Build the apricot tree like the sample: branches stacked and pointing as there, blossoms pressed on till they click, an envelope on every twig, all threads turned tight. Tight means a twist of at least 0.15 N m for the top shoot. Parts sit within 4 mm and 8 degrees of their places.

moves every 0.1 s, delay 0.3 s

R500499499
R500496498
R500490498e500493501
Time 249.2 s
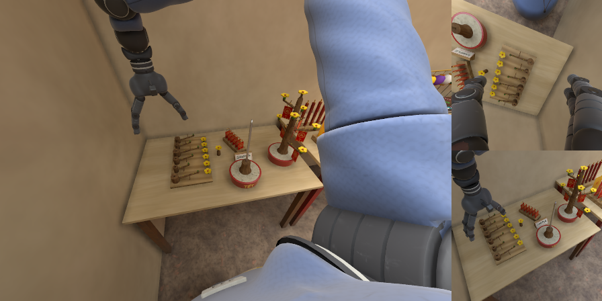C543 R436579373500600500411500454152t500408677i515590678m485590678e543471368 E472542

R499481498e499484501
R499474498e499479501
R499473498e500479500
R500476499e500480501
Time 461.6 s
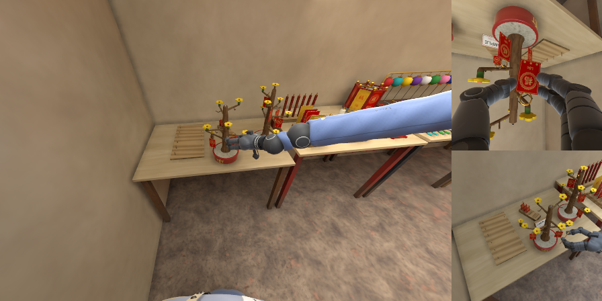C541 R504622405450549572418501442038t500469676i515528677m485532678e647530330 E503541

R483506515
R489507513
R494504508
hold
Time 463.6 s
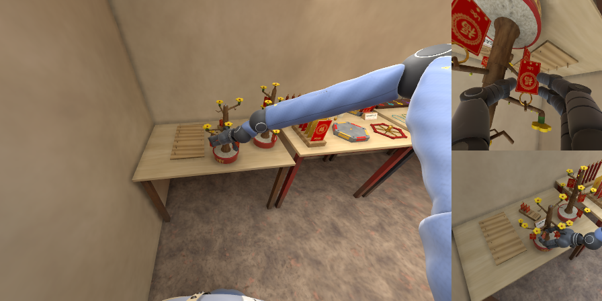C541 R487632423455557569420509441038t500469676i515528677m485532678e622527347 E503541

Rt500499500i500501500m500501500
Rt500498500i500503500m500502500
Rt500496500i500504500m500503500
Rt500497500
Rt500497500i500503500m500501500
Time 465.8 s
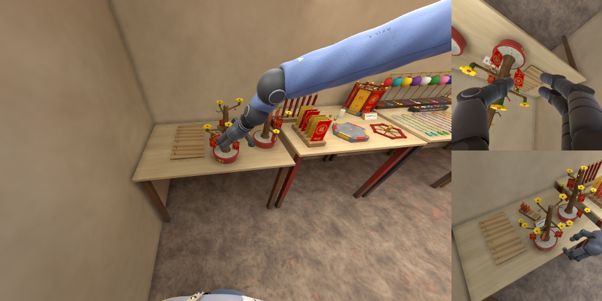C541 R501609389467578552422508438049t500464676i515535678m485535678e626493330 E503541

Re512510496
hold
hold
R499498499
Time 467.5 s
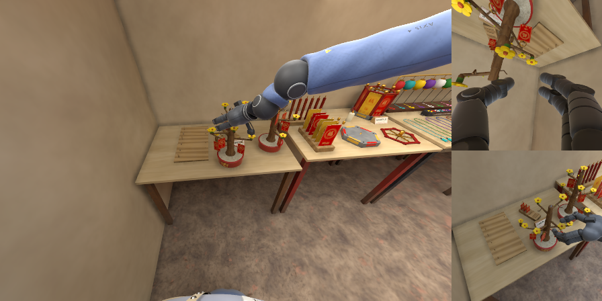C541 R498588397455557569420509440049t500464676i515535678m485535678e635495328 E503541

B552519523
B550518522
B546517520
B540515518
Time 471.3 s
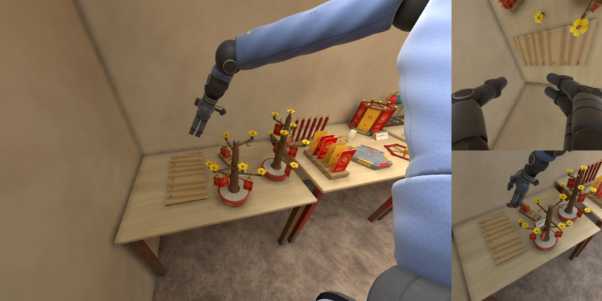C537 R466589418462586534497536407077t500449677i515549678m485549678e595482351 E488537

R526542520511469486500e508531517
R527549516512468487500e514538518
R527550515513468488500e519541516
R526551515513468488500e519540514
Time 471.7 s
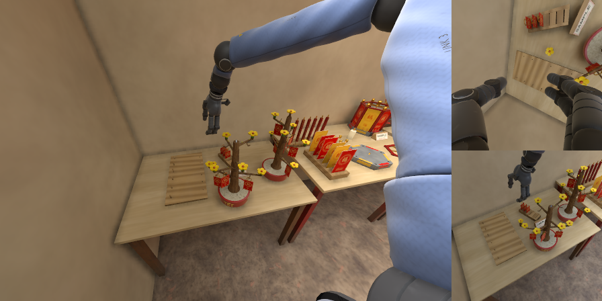C537 R477601431472592529546539420077t500449676i515549678m485549678e592488356 E488537

R526550514513468488500e519540512
R526549514512468488500e521545512
R527550515512467488500e520542509
R527551515512467487500
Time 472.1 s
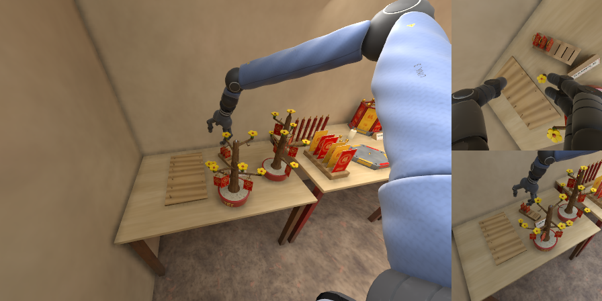C537 R488623437474591532583538459077t500449676i515549678m485549678e600504362 E488537

R527550514512468487500
R526547514512469487500e511534506
R525545513512471488500e512534505
R517530508508481492500e505522504
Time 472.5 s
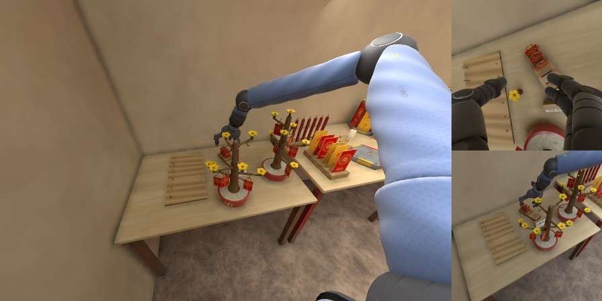C537 R500645444475590535597524508077t500449676i515549678m485549678e605517365 E488537

R506510503
hold
hold
R499498499500500500500
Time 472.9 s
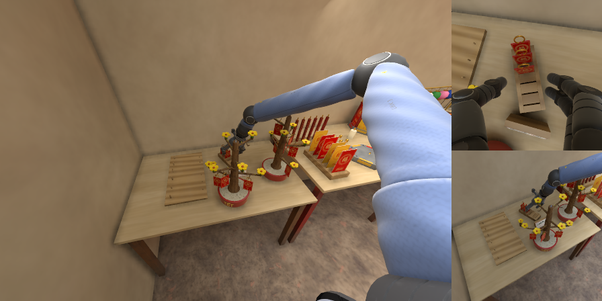C537 R507659448475589538592510537077t500449676i515549678m485549678e608525366 E488537

R499498499
R497500501t500508500i500492500m500492500e497507503
R493503505498500498500t500512500i500488500m500488500e493516507
R491507507t500512500i500488500m500488500e491522509
R491508508498500499500t500512500i500488500m500488500e492522508
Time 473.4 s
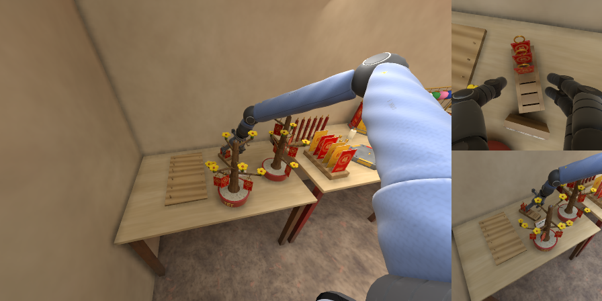C537 R507658448475589538592510537077t500449677i515549678m485549678e608526366 E488537

R493507508t500512500i500488500m500488500e495520506
R494506507t500503499i500497499m500497499e495520506
R495505505t500502500i500498500m500498500e495516505
Rt500501500i500499500m500499500e497510503
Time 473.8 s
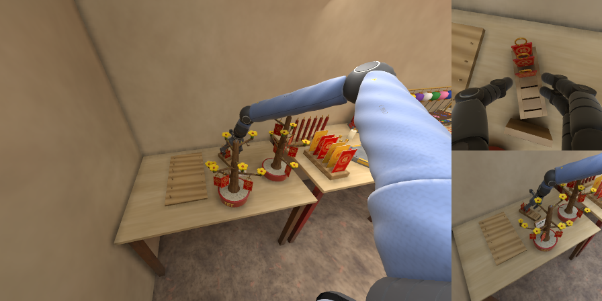C537 R504662452477591535592510537047t500465677i515534678m485534678e605533369 E488537

Rt500505500i500496500m500496500
R499498499t500505499m500496499
hold
Ri500495499
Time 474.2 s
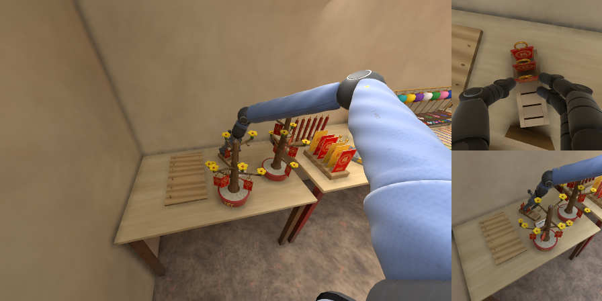C537 R502664454477591535592509537040t500468677i515531678m485530678e604537370 E488537

Ri500494499m500499500
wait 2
R499484499
R499469498500500499500
R496460493499503498500
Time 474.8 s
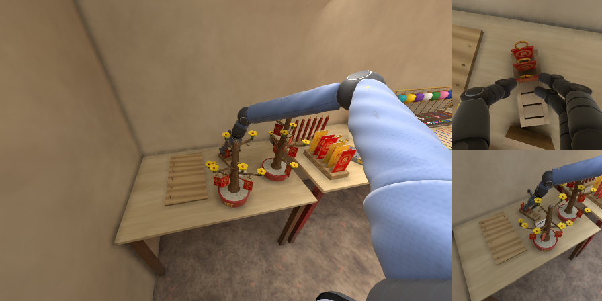C537 R502664454477591535592509537036t500470676i515531678m485526677e604537370 E488537

R492460486497507496500
R485458477496513493500
R479457470495518491500
R475455464495522489500e445463506
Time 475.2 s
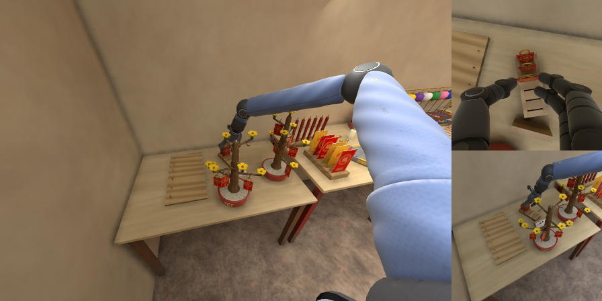C537 R501650451480592535594508533036t500470676i515531678m485526677e603529369 E488537

R474455461494523489500e436462505
R471454461494524489500
R470455462494525489500
R471459462495523489500e426465494
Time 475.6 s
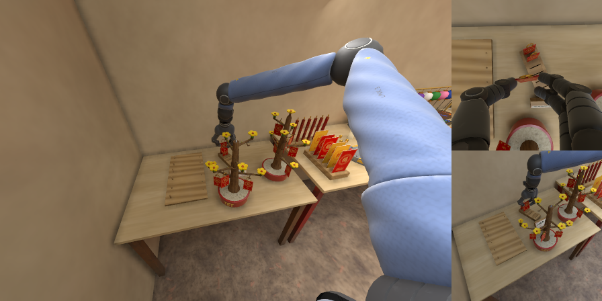C537 R493632437502595531600497504036t500470676i515531678m485526677e584513370 E488537

R473460462496520489500e427460487
R478461459499517488500e430452477
R482463454500515488500e428443465
R486462450502515488500e427436452
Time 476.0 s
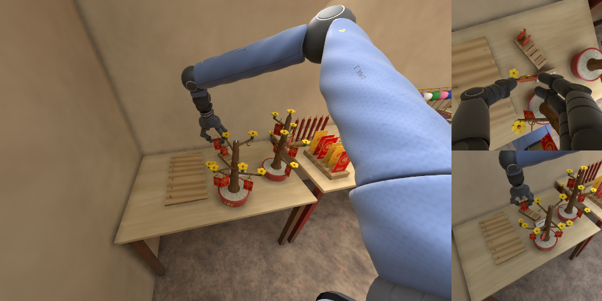C537 R482615422523595521595483473036t500470676i515531678m485526677e557497367 E488537

R490462448504516489500e428437442
R494464446505517489500e431442435
R497465446506519490500e437452435
R501468447508521490500e448467444
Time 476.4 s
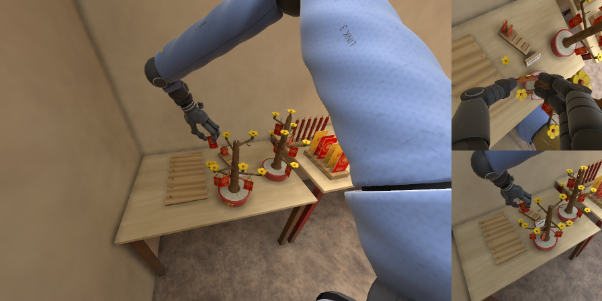C537 R477600402542589517583470453036t500470676i515531678m485526677e529471348 E488537

R506473448509522490500e454477450
R515486453510522489500e462489465
R523498458511522488500e466498477
R530516467513523492500e481504494
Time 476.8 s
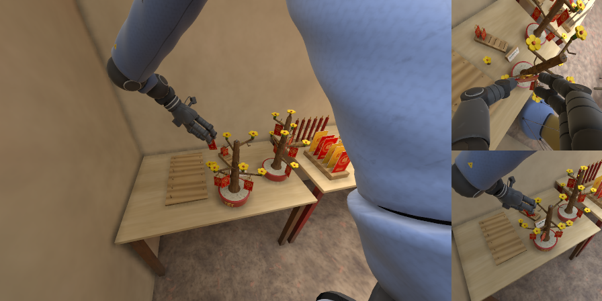C537 R478587380558581513561468428036t500470676i515531678m485526677e509454324 E488537

R534531476514524497500e505510517
R534541484514523504500e531516539
R529545490513522509500e549519548
R522541494510518510500e548520543
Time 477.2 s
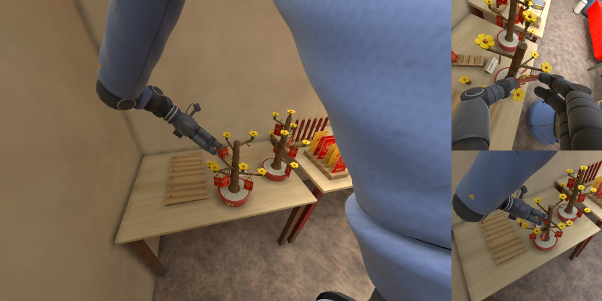C537 R491592367569572507531479407036t500470676i515531678m485526677e503454321 E488537

R515534495507513508500e535519534
R507525496504507505500e518516523
R502520498
R500512499
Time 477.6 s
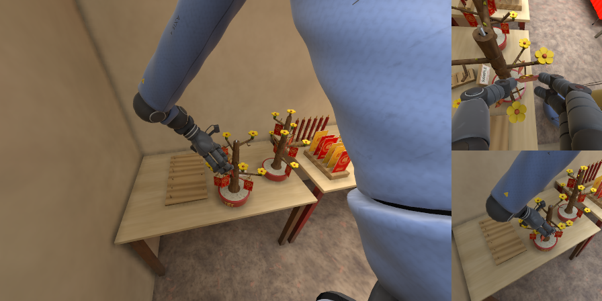C537 R500610363561579501507496400036t500470676i515531678m485526677e520461337 E488537

R500504499
R500499499500500500500
hold
hold
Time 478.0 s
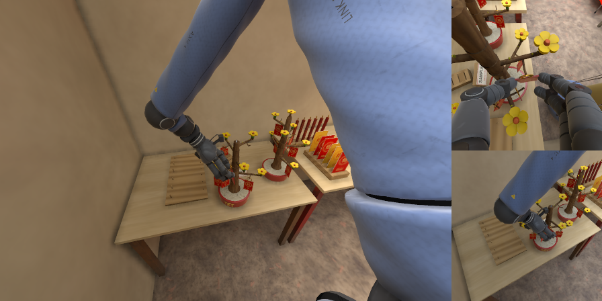C537 R501616363559581501505497400036t500470676i515531678m485526677e522465341 E488537

R499499499
hold
R498500499
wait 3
R504502500499500497500
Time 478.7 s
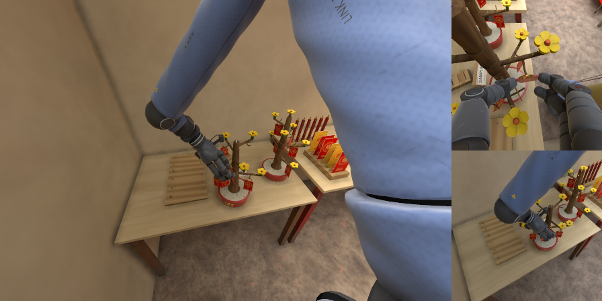C537 R500617363559581501505497400036t500470676i515531678m485526677e522466342 E488537

R508505501498499495500
R508508501
R507508500
R508507500
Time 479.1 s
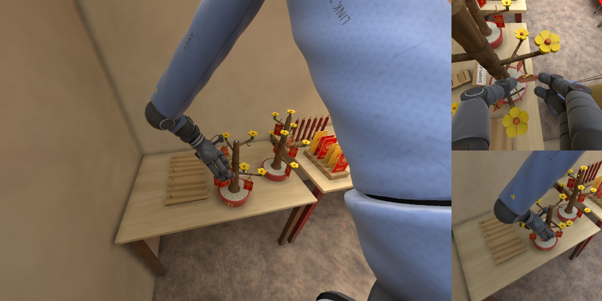C537 R502617364561579500505496400036t500470676i515531678m485526677e519467342 E488537

R507506501501500501500
R503503501504499505500
R500499500507499509500
R499496499509499512500
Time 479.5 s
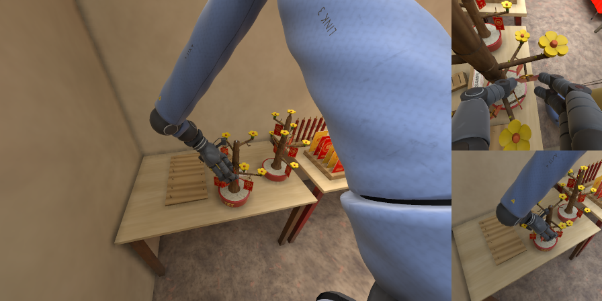C537 R505621364563578500506495400036t500470676i515531678m485526677e521469345 E488537

R498497498508499512500e542496505
R498498499505500508500
hold
hold
